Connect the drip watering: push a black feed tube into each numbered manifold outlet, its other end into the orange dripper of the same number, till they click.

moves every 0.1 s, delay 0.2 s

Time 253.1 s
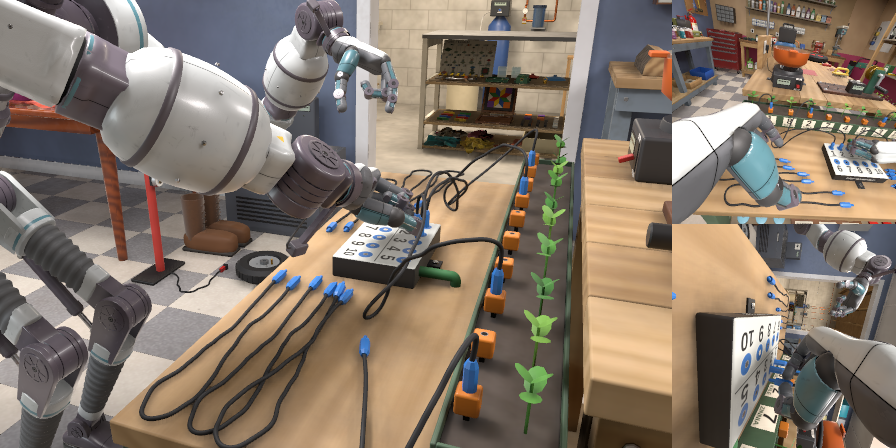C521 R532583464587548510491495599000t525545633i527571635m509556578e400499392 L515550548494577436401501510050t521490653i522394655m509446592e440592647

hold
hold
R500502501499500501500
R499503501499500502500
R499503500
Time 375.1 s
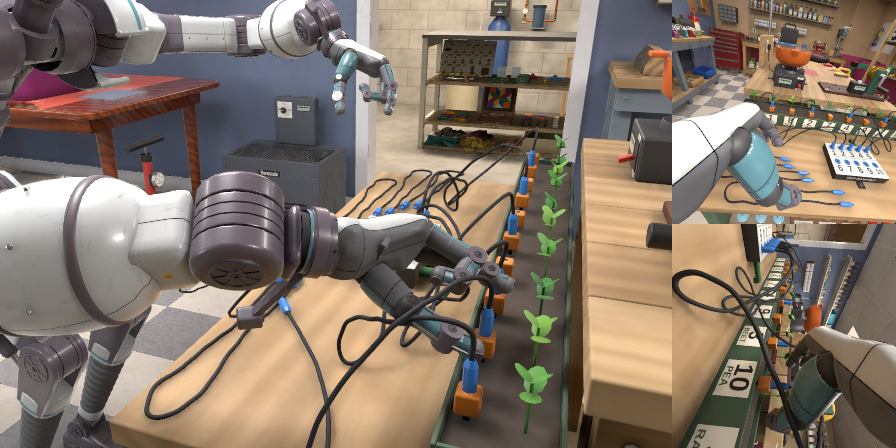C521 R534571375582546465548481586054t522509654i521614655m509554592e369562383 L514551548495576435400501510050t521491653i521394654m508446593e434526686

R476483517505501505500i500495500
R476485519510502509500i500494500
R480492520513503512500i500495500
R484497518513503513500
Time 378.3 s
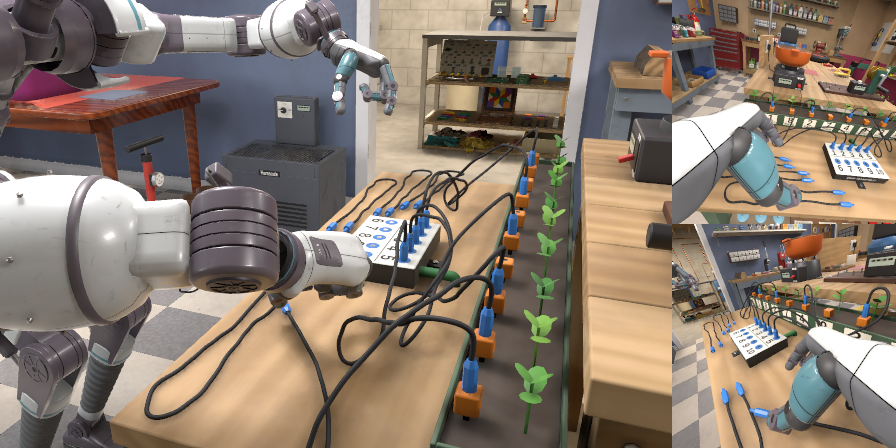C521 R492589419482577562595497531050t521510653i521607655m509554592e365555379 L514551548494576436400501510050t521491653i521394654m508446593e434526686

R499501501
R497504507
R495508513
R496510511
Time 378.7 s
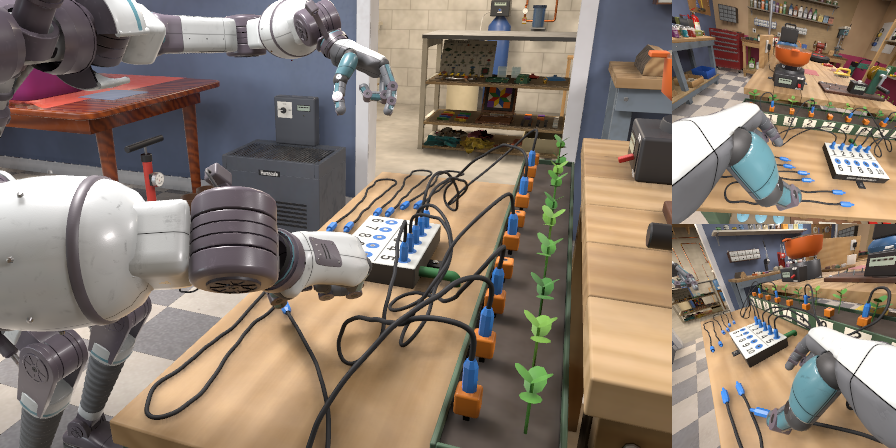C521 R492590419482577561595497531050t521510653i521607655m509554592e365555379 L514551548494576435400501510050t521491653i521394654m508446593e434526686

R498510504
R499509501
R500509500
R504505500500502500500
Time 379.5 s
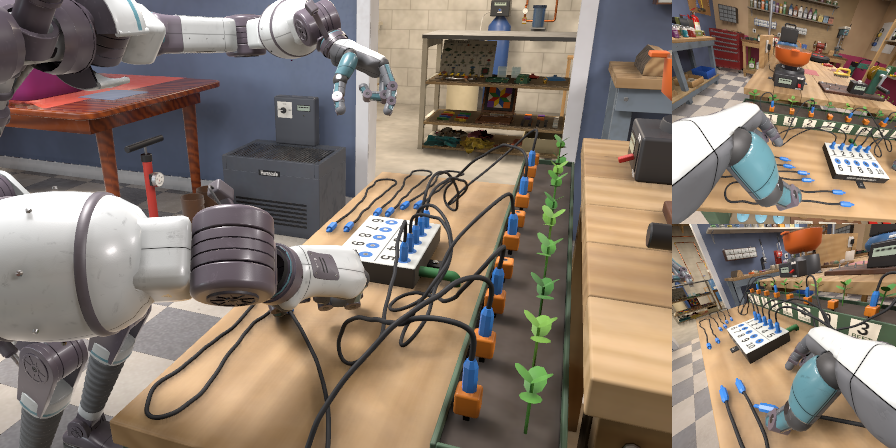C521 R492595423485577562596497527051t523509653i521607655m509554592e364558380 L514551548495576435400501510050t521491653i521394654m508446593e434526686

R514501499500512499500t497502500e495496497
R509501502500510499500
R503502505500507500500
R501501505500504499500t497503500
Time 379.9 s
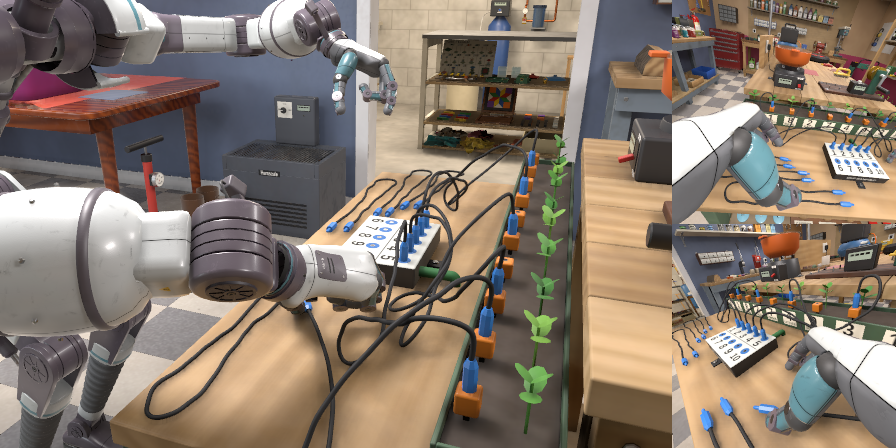C521 R499595423495577564599497512052t522508653i521607655m509554592e363557379 L514551548495576436400501510050t521491653i521394654m508446593e434526686

R500502503t498503500
R500502502
hold
Rt499503500i500498500
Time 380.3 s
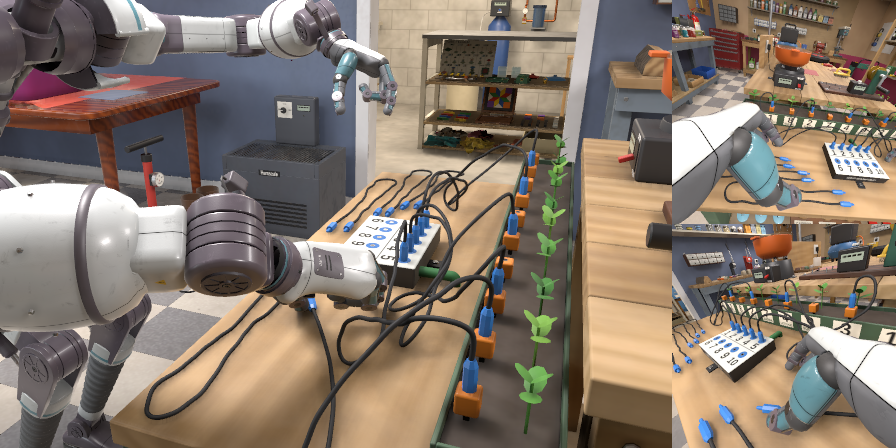C521 R499595424498577564600497507051t521509653i521607655m509554592e361556378 L514551548495576435400501510050t521491653i521394654m508446593e434526686

R497503502500499500500t500504498i500495496
R494505504500498500500t501508492i501492490
R492508506500497500500t502511484i502491485
R492510506500496500500t502510483i503491486
R492508505500496500500t501507488i502491491
R492505503500496501500t501507495i502491496
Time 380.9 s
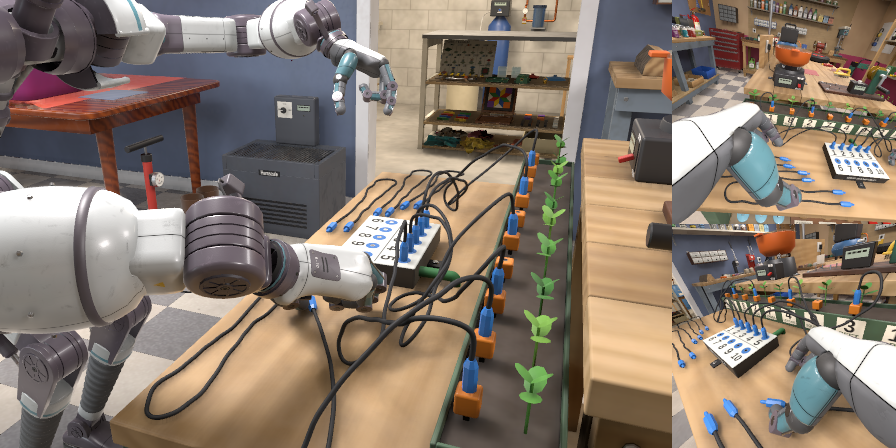C521 R497597425496577564600498509036t523519645i523597644m509554592e360557378 L514551548494576435400501510050t521491653i521394654m508446593e434526686

R491503501500496501500t500504499i501498499
R492503500500497501500t500505500i500497500
R494504500t500499502i500499500
R498505500t500502498i501492498m500500498
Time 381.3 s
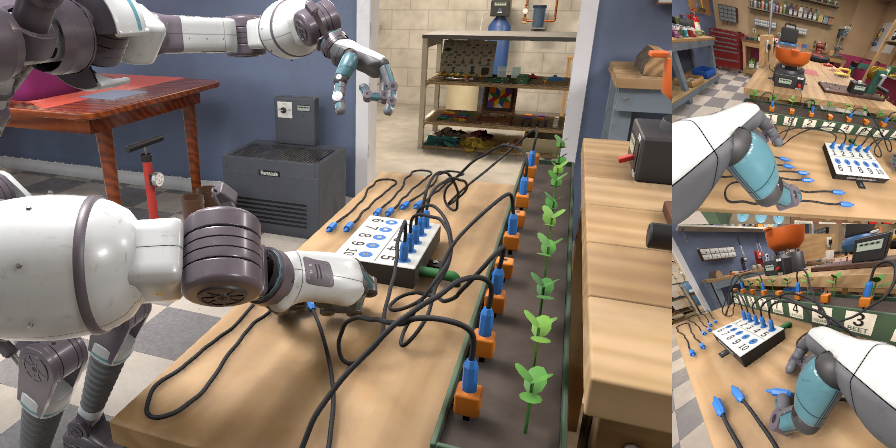C521 R493599427491577563599499515022t524528633i525587635m509554592e359558378 L514551548494576435400501510050t521491653i521394654m508446593e434526686

Rt499501500i500498500m500500501
Rt499501499m500500501
Rt499506499i500496499m500500499
Rt500511497i502490496m500499496
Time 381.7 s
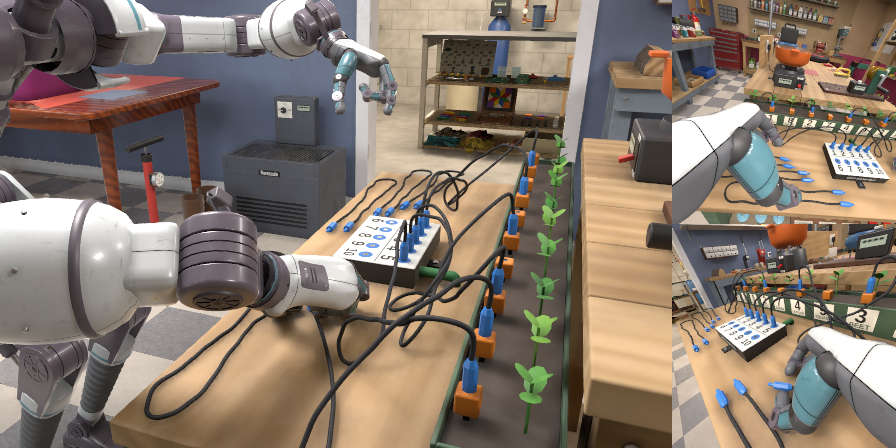C521 R491600427490577563599499516018t525530633i526582634m509554592e358558378 L514551548495576435400501510050t521491653i521394654m508446593e434526686

R500502500500499500500
R500501500500494500500t499508498i501493498m500500496
R499499500500488499500t499506499i500495499m500500496
R499499500500486500500t499505500i500496500m500500496e519500506
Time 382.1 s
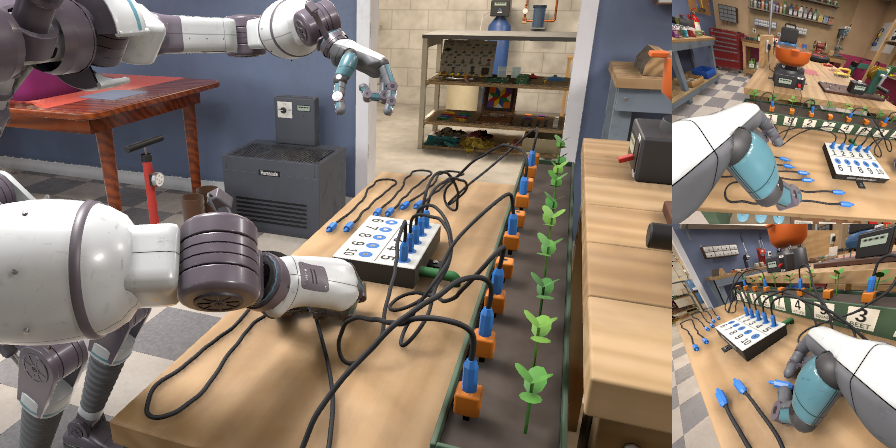C521 R491601427489577563599500517005t526539630i527574632m509553589e359558379 L514551548495576435400501510050t521491653i521394654m508446593e434526686

R498499501500487500500m500500496
R499500501500491500500t500501501i500498501m500500496
R500503500m500500496
Rt500502500i500497500m500501497
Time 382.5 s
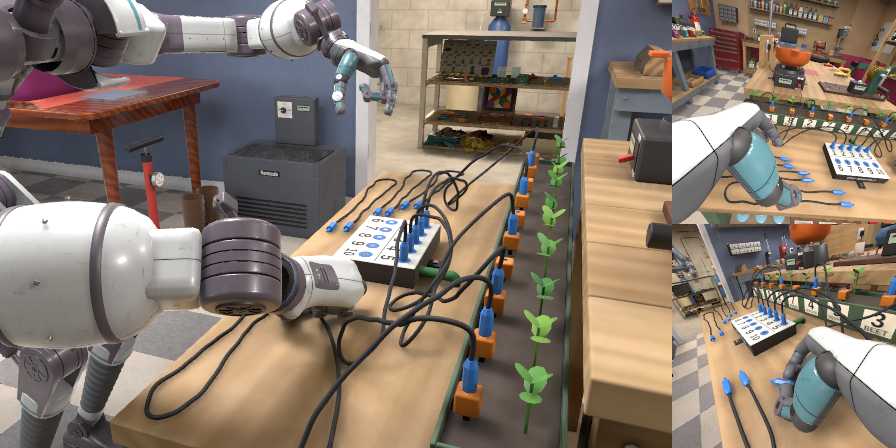C521 R490600427479577560594499534000t525543631i527572632m509554584e365559381 L514551548495576436400501510050t521491653i521394654m508446593e434526686

Rt500503499i501496499m500501498
Rt500504499i501495498m500502498
Rt500505499i501494498
Rt500506498i501493497
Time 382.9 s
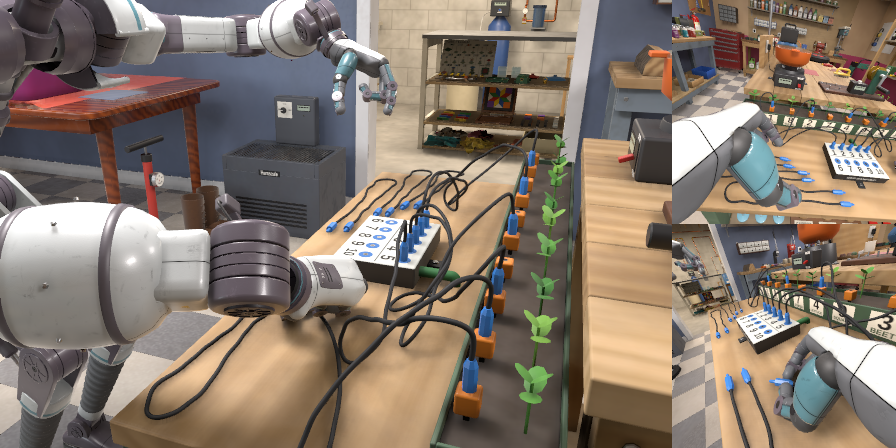C521 R490601427477577559593499538000t525544631i527571634m509555580e367559381 L514551548495576435400501510050t521491653i521394654m508446593e434526686

Rt500507497
R499501500i501492496
R499498500t500509497i502491496
R500494500
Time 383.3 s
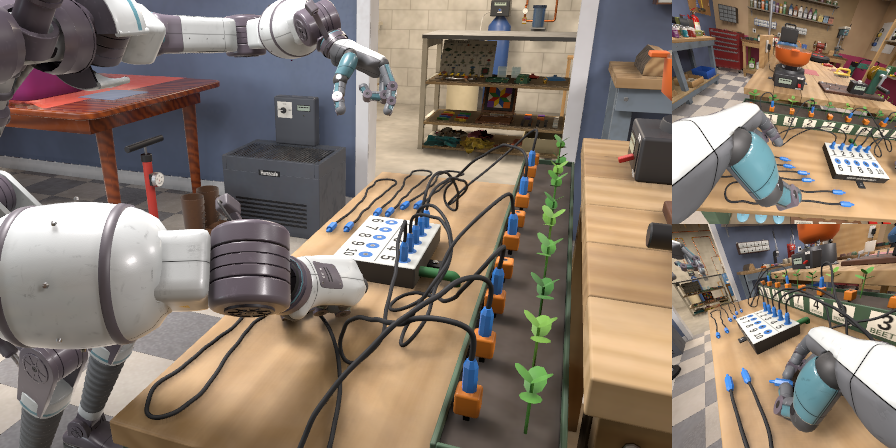C521 R490600427477577559593499538000t525544631i527571634m509556579e367559381 L514551548495576435400501510050t521491653i521394654m508446593e434526686

R500491501t500507498i501492497
R500490501t500504499i500495498
R500490500t500503499i500496498
R500489499
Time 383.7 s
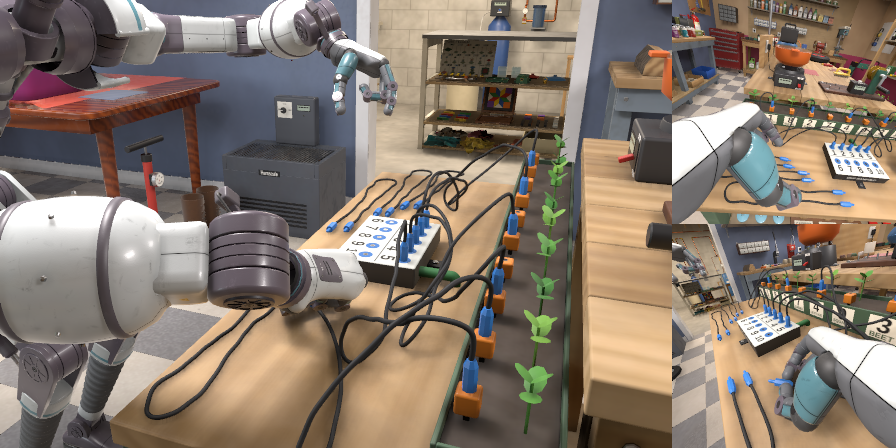C521 R490598427477577559593499537000t524544632i527571635m509556579e367559381 L514551548494576435400501510050t521491653i521394654m508446593e434526686

R500489500
R500493500
hold
hold
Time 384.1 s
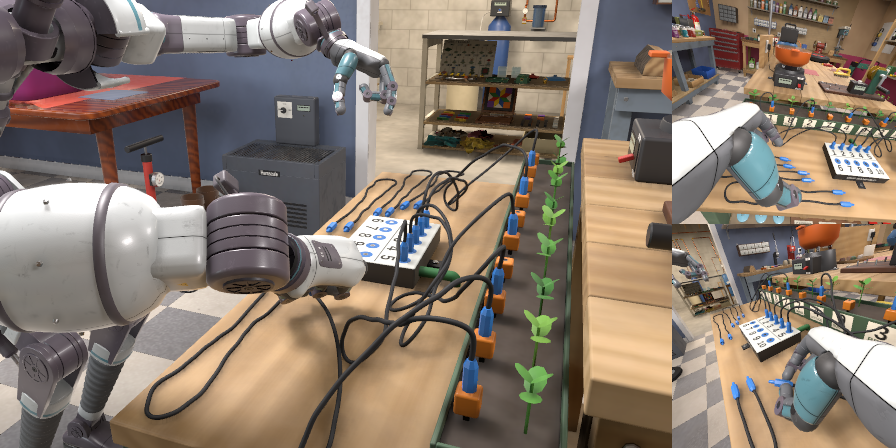C521 R490593427477577559593499537000t524544633i527571635m509556579e367557381 L514551548494576435400501510050t521491653i521394654m508446593e434526686

R502492502498499497500
R503485504494498494500t501504498i501495497e500490496
R505483507491496491500t501506498i501494497e499488496
R505486509489495489500
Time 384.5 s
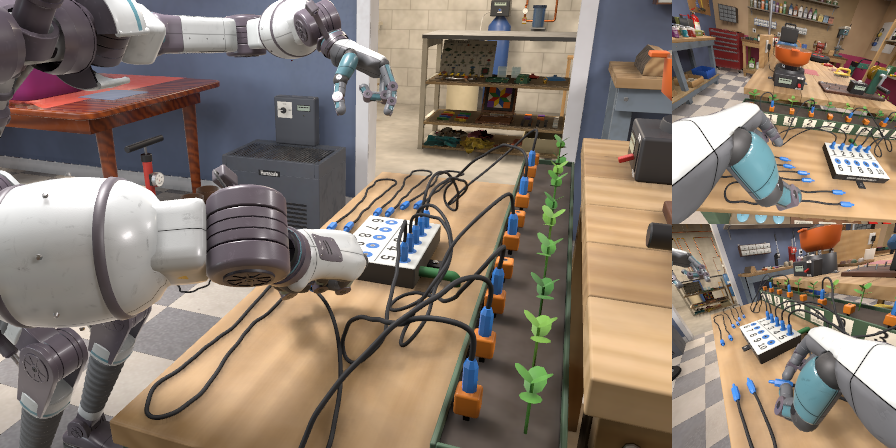C521 R491591427478579558592497538000t524544633i527571635m509556579e367557380 L514551548494576436400501510050t521491653i521394654m508446593e434526686

R506488510488495487500
R505490510488496487500
R505491510488496487500
R504492510488495487500
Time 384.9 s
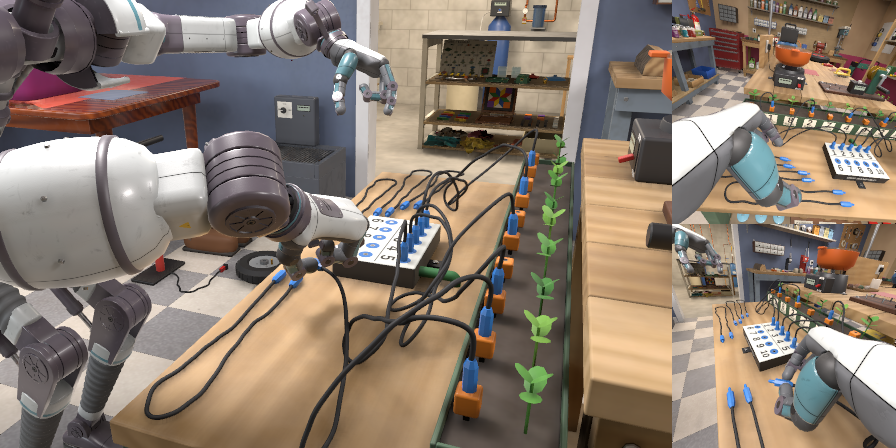C521 R493586430489590542588489546000t524544633i527571635m509556579e366552379 L514551548494576435400501510050t521491653i521394654m508446593e434526686

R504493510488495488500
R504493510488495488500e497493497
R503493510488495487500
R503494510488495487500
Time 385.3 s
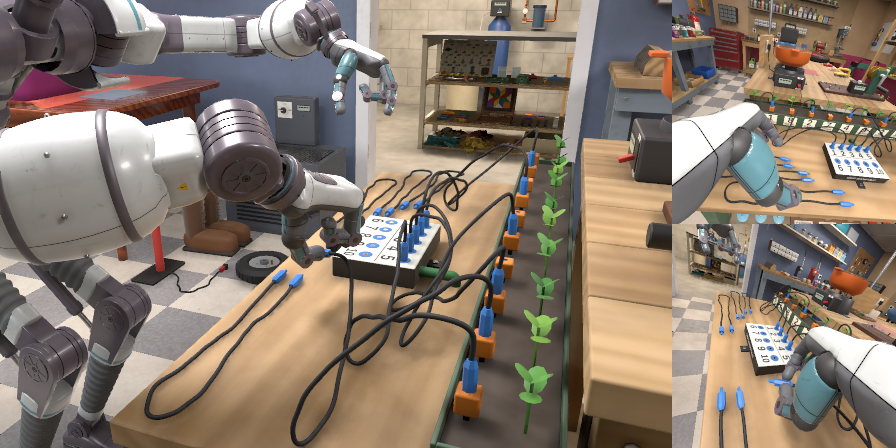C521 R496583434504597525582482554000t524544633i527571635m509556579e365551378 L514551548494576435400501510050t521491653i521394654m508446593e434526686

R502495511488495487500
R502495510488496488500
R502496510488496488500
R502496511488495487500
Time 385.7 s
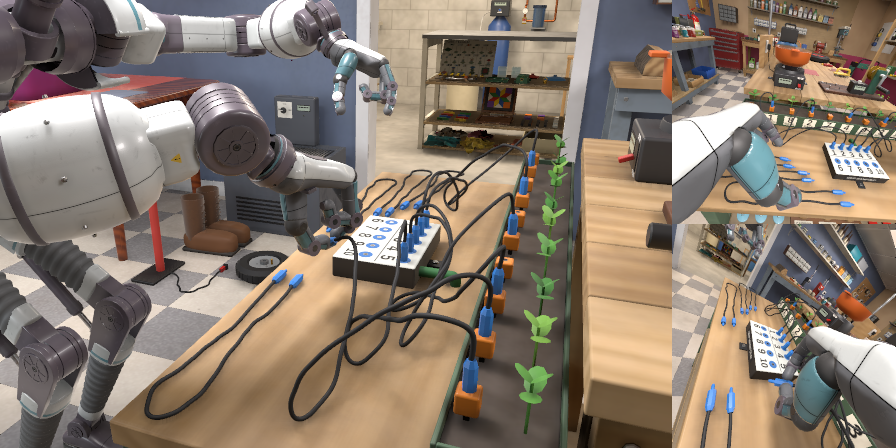C521 R498580437522597508574478564000t524544633i527571635m509556579e364549377 L514551548494576435400501510050t521491653i521394654m508446593e434526686

R502497511488495487500
R502497510488495487500
R502498510488495488500e497499499
R501498511488495488500
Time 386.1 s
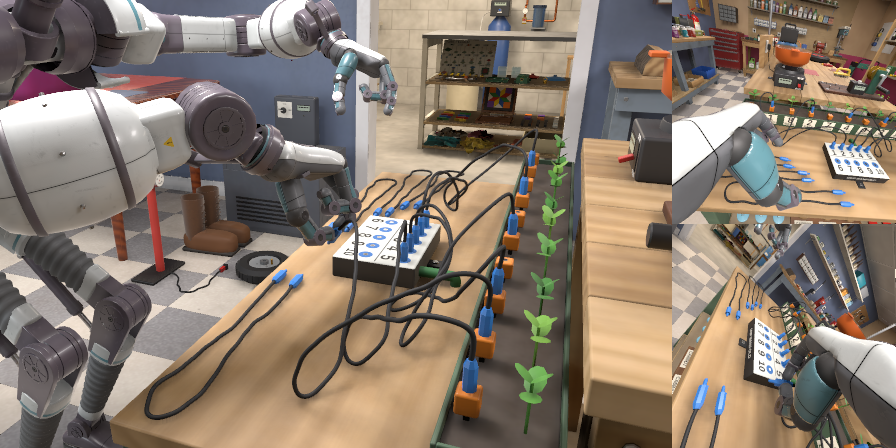C521 R500579441540591493565477573000t524544633i527571635m509556579e362549377 L514551548494576435400501510050t521491653i521394654m508446593e434526686

R502498511488495487500
R502500511488495487500
R502500511488495487500
R502500511488495487500
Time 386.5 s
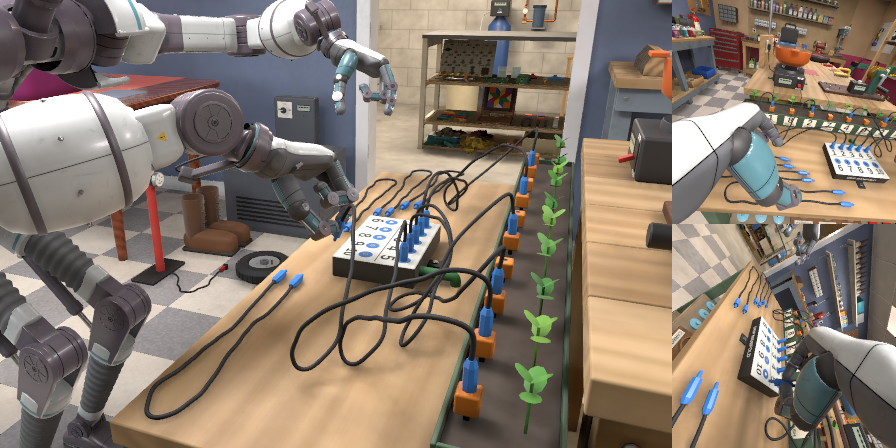C521 R501577445557580481555480581000t524544633i527571635m509556579e361550376 L514551548494576435400501510050t521491653i521394654m508446593e434526686

R504501511488496487500
R505502511488496488500
R506504510488495488500i502493497
R509506509488495488500i501493497
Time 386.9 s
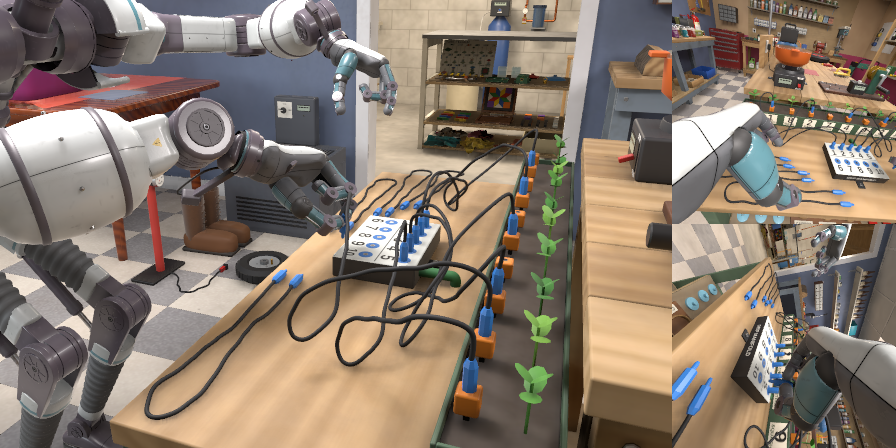C521 R503577449572564473546486588000t524544633i527571635m509556579e360554378 L514551548494576436400501510050t521491653i521394654m508446593e434526686

R515510506493497492500
R520511502
R514508499
hold
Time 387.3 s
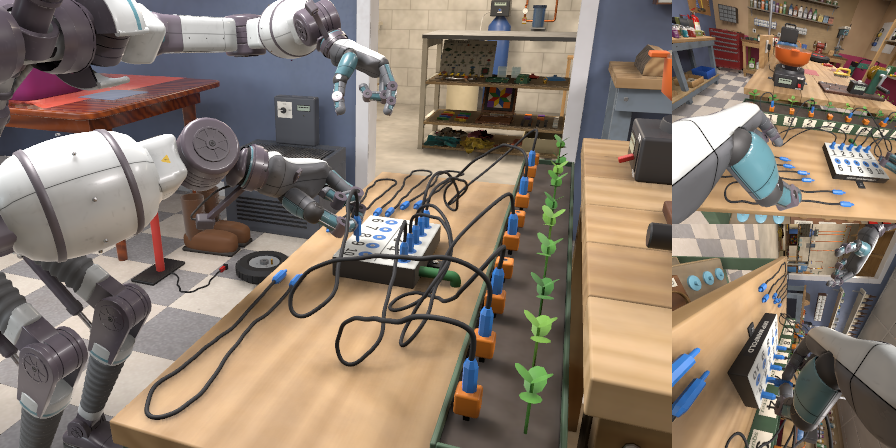C521 R509579452581549469539492592000t524544633i527570635m509556579e362560380 L514551548495576436400501510050t521491653i521394654m508446593e434526686

R500500499499500500500
hold
hold
hold
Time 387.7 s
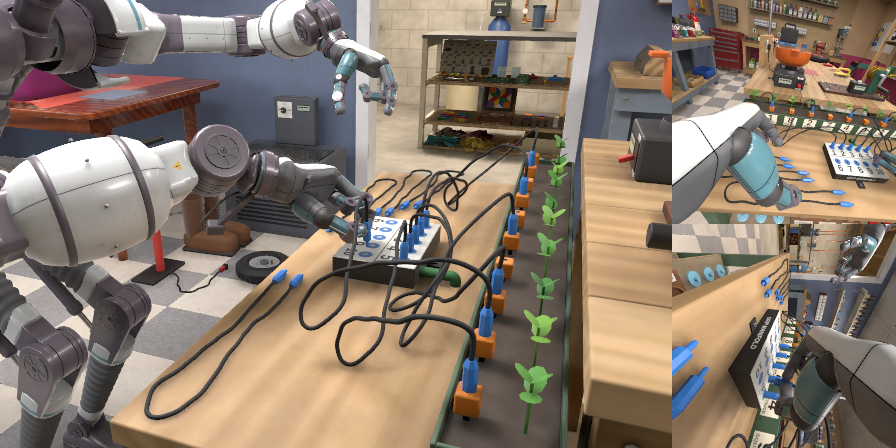C521 R512581452581549469539492592000t524544633i527570635m509556579e364561382 L514551548495576436400501510050t521491653i521394654m508446593e434526686

hold
hold
hold
hold
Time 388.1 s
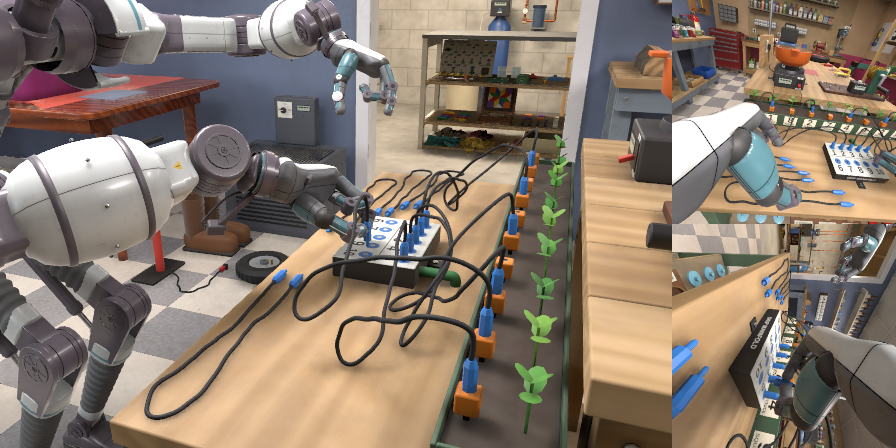C521 R512581452581549469539492592000t524544633i527570635m509556579e365561382 L514551548494576435400501510050t521491653i521394654m508446593e434526686

hold
R499502501499500501500
R499504501499500503500
R500505502499499503500e505492498
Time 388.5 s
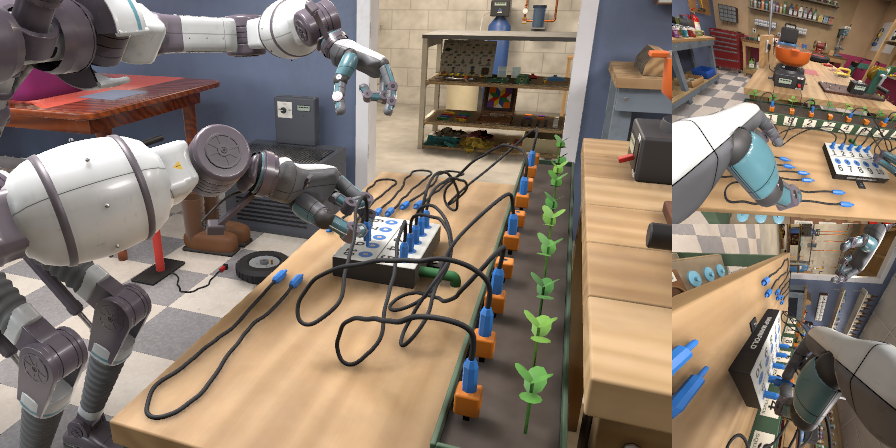C521 R512581452581549469539492592000t524544633i527570635m509556579e365561382 L514551548494576435400501510050t521491653i521394654m508446593e434526686

R500506502499499503500
hold
Rt501505498
hold
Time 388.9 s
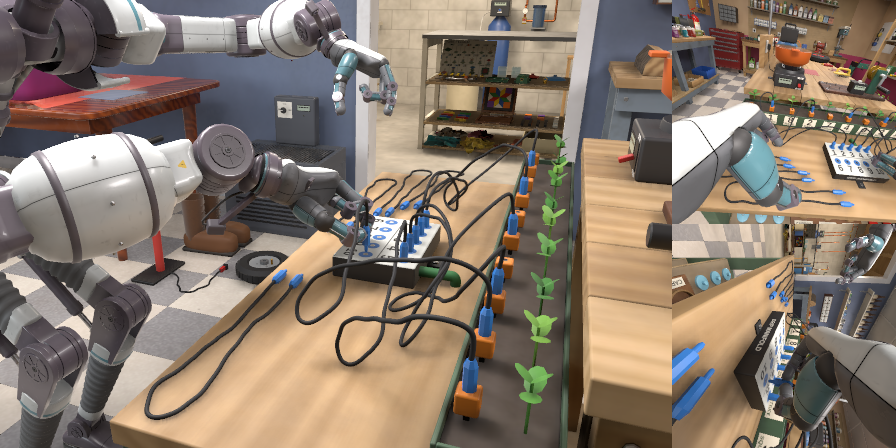C521 R511583453580552469539495592000t524544633i527570635m509556579e366559381 L514551548494576435400501510050t521491653i521394654m508446593e434526686

hold
hold
R500501500499500501500
R500502500
R500503500
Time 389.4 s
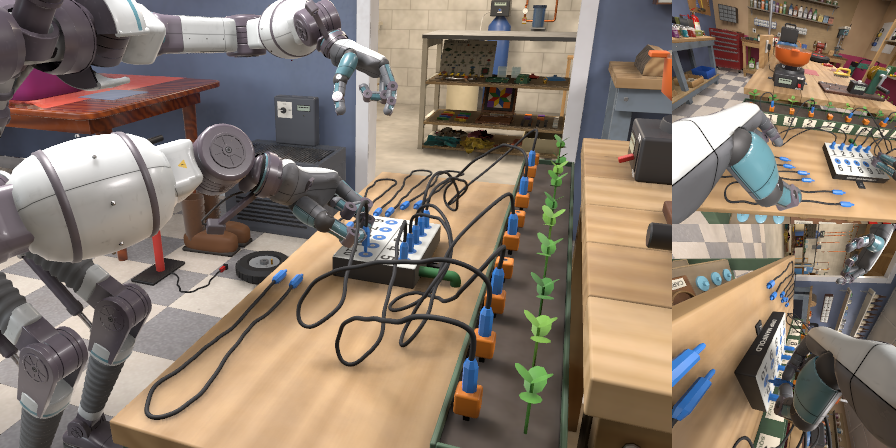C521 R511583453579552469539496592000t525544633i527570635m509556579e366559381 L514551548494576435400501510050t521491653i521394654m508446593e434526686

R500504500500499500500
R500503500
R499503500
hold
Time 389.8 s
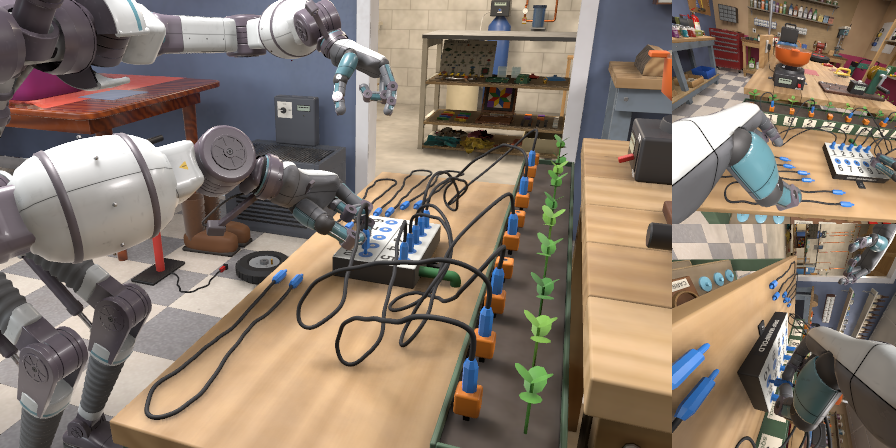C521 R511584453579553469538497592000t525544633i527570635m509556579e366559381 L514551548494576435400501510050t521491653i521394654m508446593e434526686

Rt501507497i502492495
Rt501508497i502491495
Rt501510496i502490494
Rt502513494i503487492
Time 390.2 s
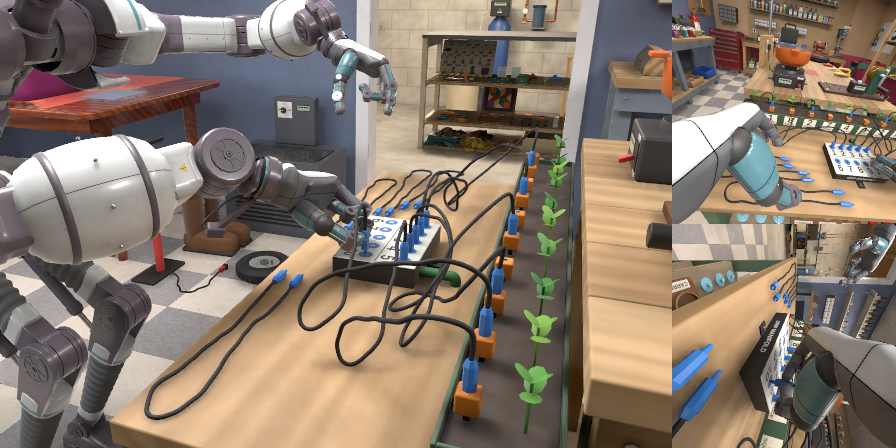C521 R511585453579552469538497592000t524544633i527570635m509556579e366559381 L514551548495576435400501510050t521491653i521394654m508446593e434526686

R501502499t503519490i504481487
R501503499t503520490i503480487
Rt503520489i502479486
R500503500501500500500t504519490i503481487
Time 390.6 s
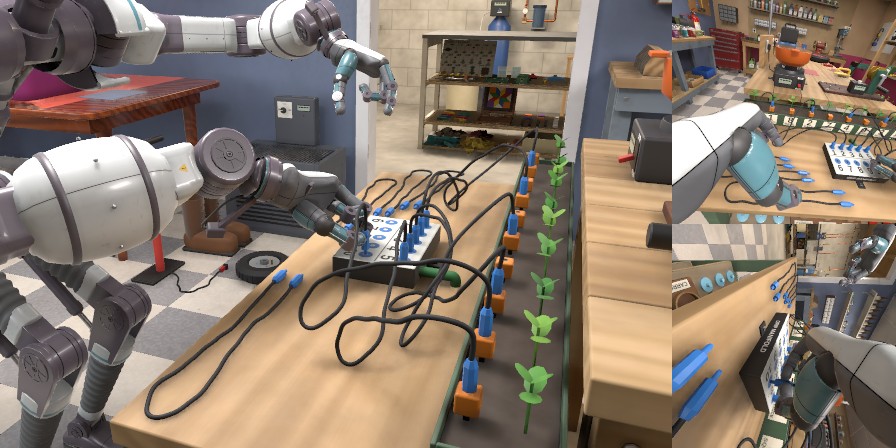C521 R511585453579552469538496592000t524544633i530570636m509556579e366559381 L514551548495576435400501510050t521491653i521394654m508446593e434526686

R501504500503500501500i504480487
R501506499504500501500t505520489i504479486
R500506499503500500500
hold
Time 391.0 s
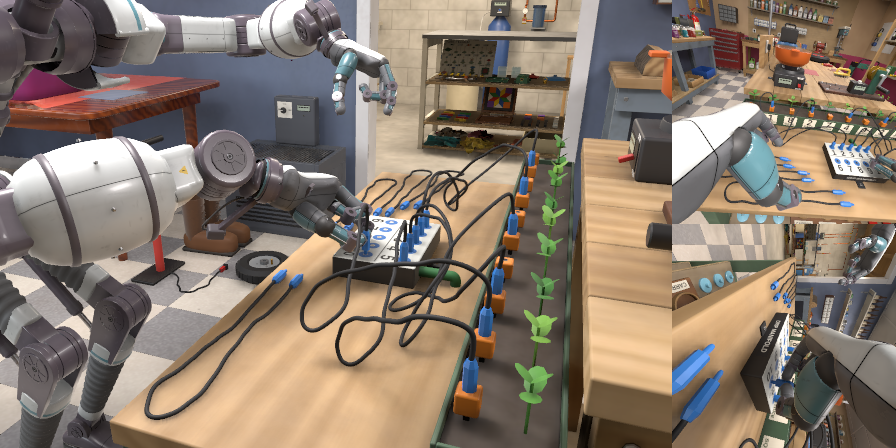C521 R511585453579553470538495592000t523544633i528570636m509556579e366559381 L514551548495576435400501510050t521491653i521394654m508446593e434526686

hold
hold
R501506499503500501500
R501508499505500501500t506526484i505474480
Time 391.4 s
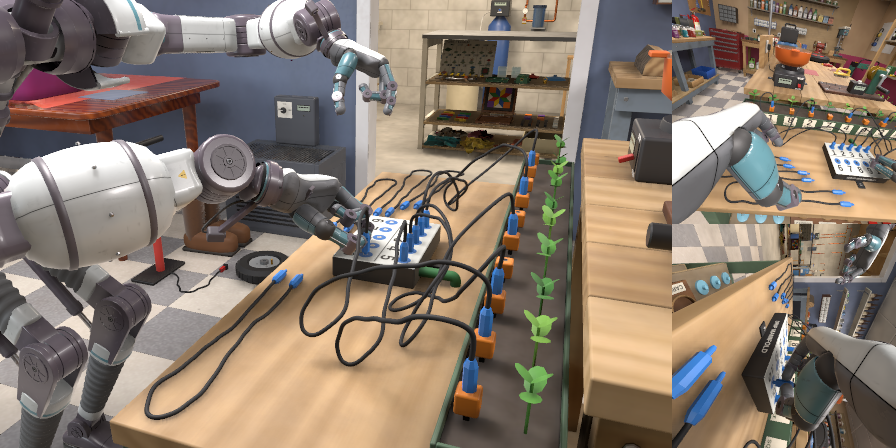C521 R511586453579554472538492592000t523544633i528570636m509556579e365560381 L514551548495576435400501510050t521491653i521394654m508446593e434526686

R500510499506500501500t507528483i506473479
R500512500506500501500i506472478
R500513500506500501500
R500514500506500501500t507529482i507472480
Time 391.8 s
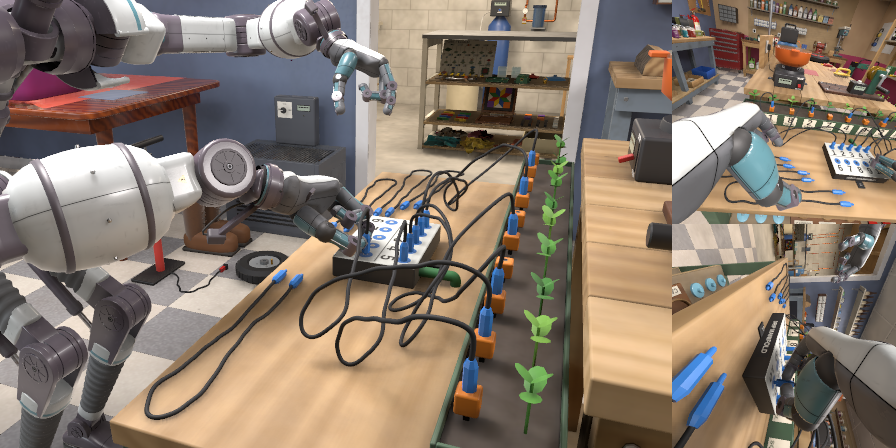C521 R511587452579556475538487592000t522545633i527571636m509556579e364560381 L514551548495576435400501510050t521491653i521394654m508446593e434526686

R500514500506500501500
R501515500506500501500
hold
hold
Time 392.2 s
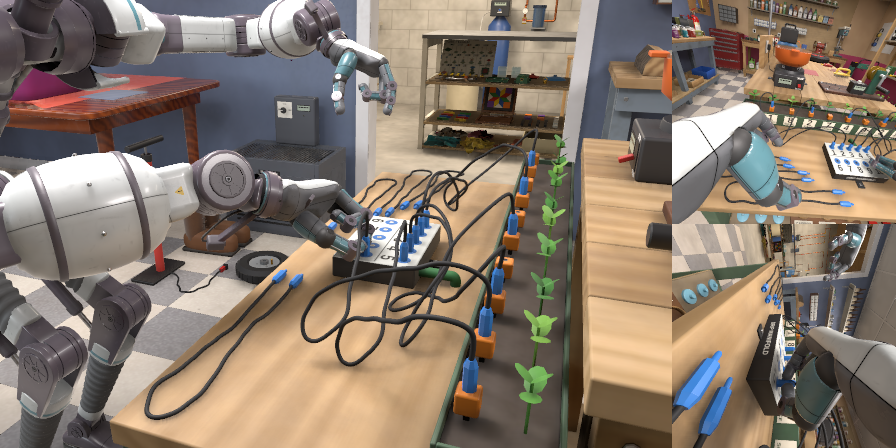C521 R511588452579558480538480590000t521546632i527571637m509556579e363560380 L514551548495576435400501510050t521491653i521394654m508446593e434526686

hold
R501507500501500501500t504515493i503484491
R501501500t501500500i500499500
R501500501t500499500i500501500
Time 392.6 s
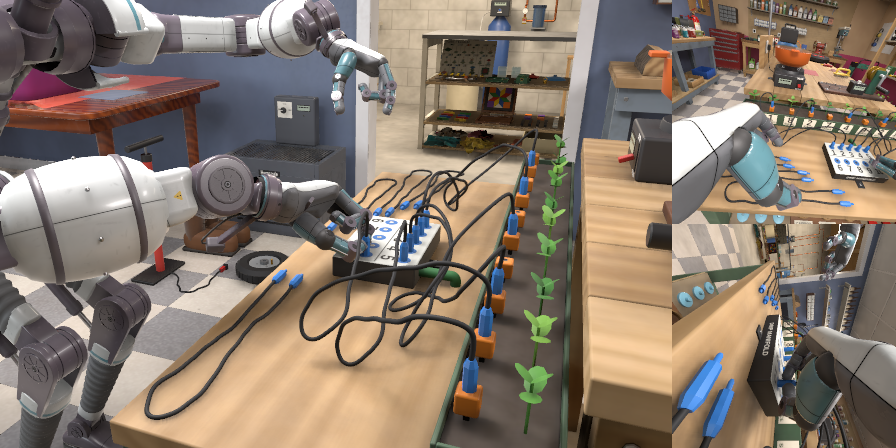C521 R511588452579559482538477590000t520546632i527571637m509556579e362560380 L514551548495576435400501510050t521491653i521394654m508446593e434526686

R501499501
R499497500t500499500i500501500
R497495501t500499500i500502500
R493492502t500495500i499506500m500500501
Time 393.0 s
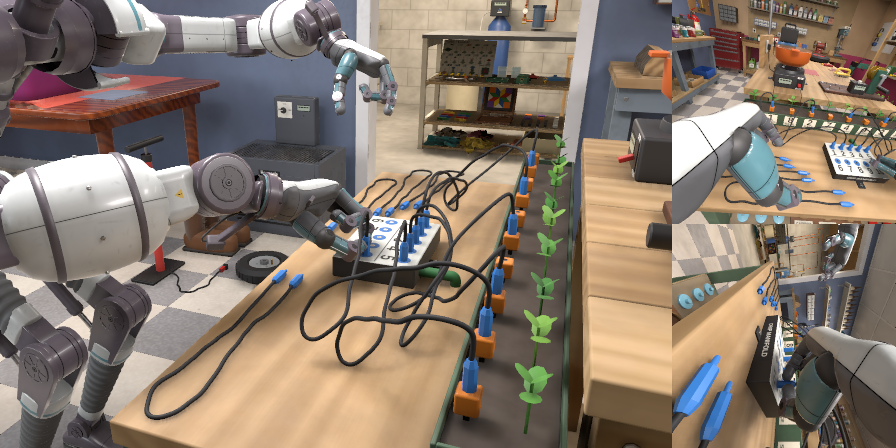C521 R511588453578560482538477590000t520545632i527572637m509556579e363560380 L514551548494576435400501510050t521491653i521394654m508446593e434526686

R488490502t502491500i499508499m500499506
R481485500t503489501i499509499m500500507
R477481499501501501500t503489501i499509498m500500507
R476483497505505502500t502489501i499510499m500500507
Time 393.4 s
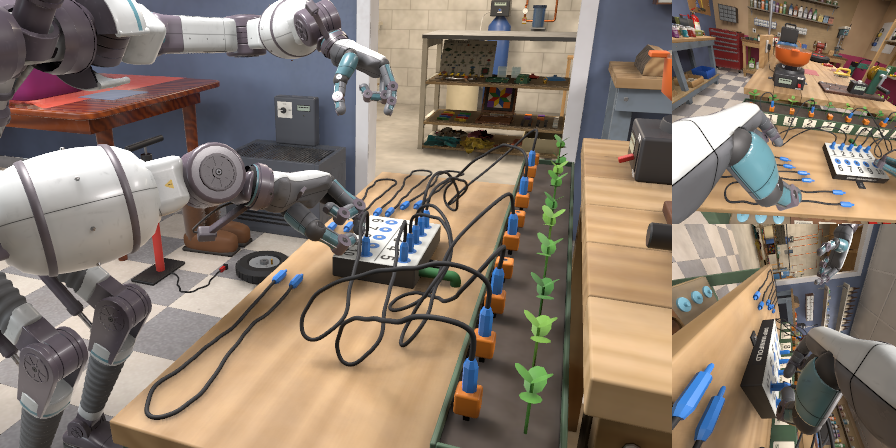C521 R507584453578560482538477589009t521538632i526579636m509555582e360559379 L514551548494576435400501510050t521491653i521394654m508446593e434526686

R477490497510508504500t501489504i499510501m500499506
R481496496513510505500t498489510i498510507m500499505
R484498497514511505500t497489514i497508511
R486500498514512505500t498491514i497510516
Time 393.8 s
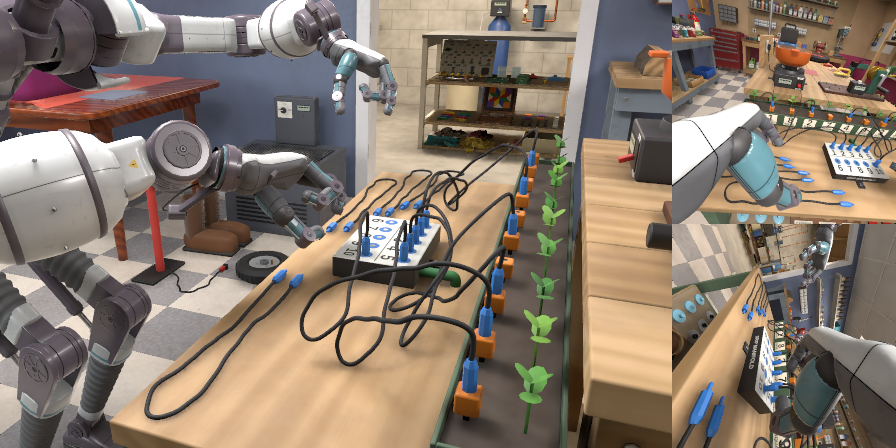C521 R497578452574564482546470583029t523524636i524592636m509555591e352559377 L514551548494576435400501510050t521491653i521394654m508446593e434526686

R487500497514512505500t502491510i499505511
R487500498514512505500t502495505i500505506
R488500498513512505500
R489500499513512505500t499500500e493511505
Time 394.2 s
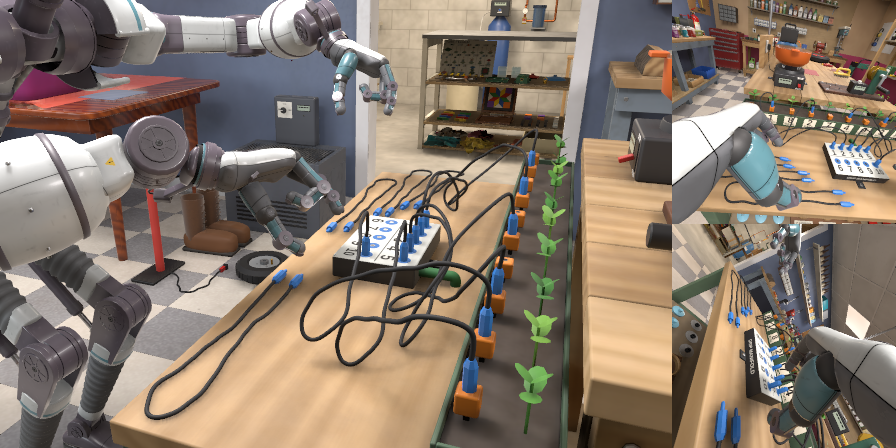C521 R490578451566574484562458566048t522510653i521604654m509554593e346565379 L514551548494576435400501510050t521491653i521394654m508446593e434526686

R490500499514512505500e493510504
R490500499514511505500e494512505
R490500499513511505500e495513506
R491500499513512506500
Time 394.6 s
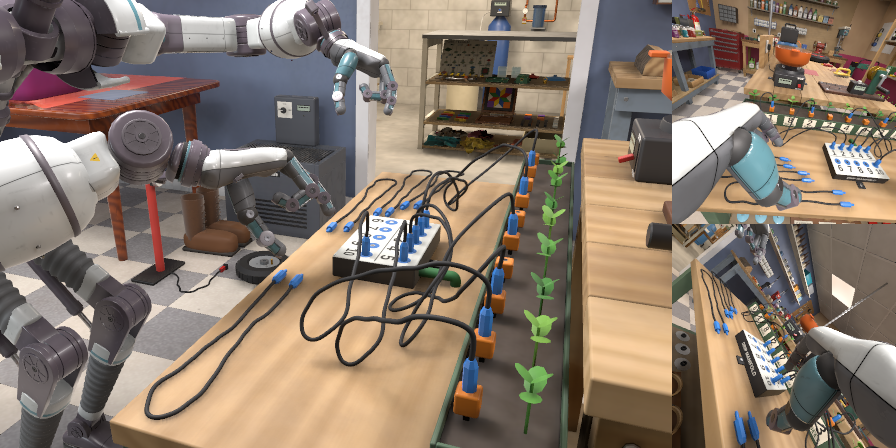C521 R485578451558581490576452544050t522510653i521606655m509554593e342571381 L514551548494576435400501510050t521491653i521394654m508446593e434526686

R491499499513512506500
R492499500513512505500
R492498500514512505500
R492498500514512505500
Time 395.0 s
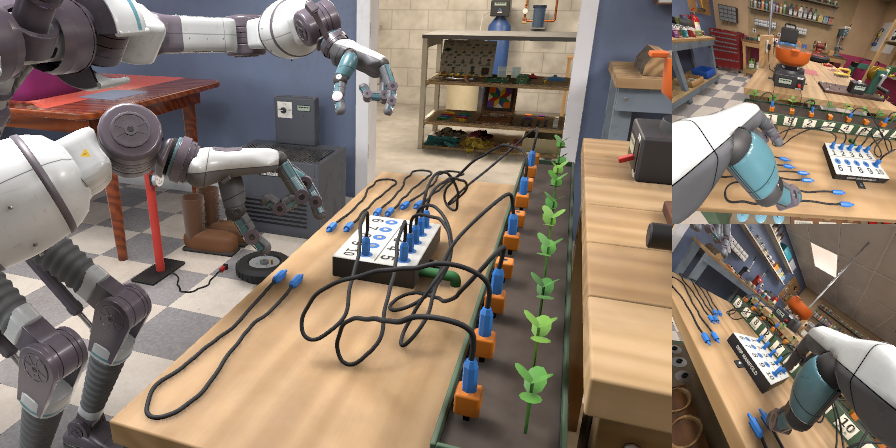C521 R481578450550587498585452520050t521510653i521606655m509554593e340576383 L514551548494576435400501510050t521491653i521394654m508446593e434526686

R492498499513511505500
R493498500513511505500
R493498499513512505500
R494499499513512506500
